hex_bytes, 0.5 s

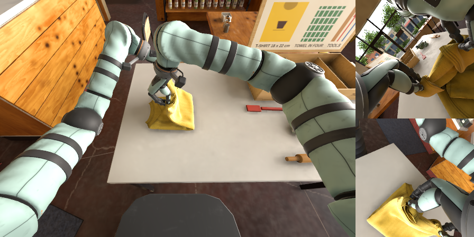R -40 365 295, 35 94 0, -94 35 1, 0, tips 13 35 102, 17 47 105, 3 47 104. L -36 364 426, 28 96 0, -96 28 0, 1, tips 12 -27 106, 21 -41 105, 4 -41 107. Base. Head 0 46. Camera 1280, 0 85 53, 100 0 0

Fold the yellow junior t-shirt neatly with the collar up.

7FD8E48669087F7807FFF8008008008008008008008008008038E78828D9804802FFF8008008008008008008008008008017FC800800800
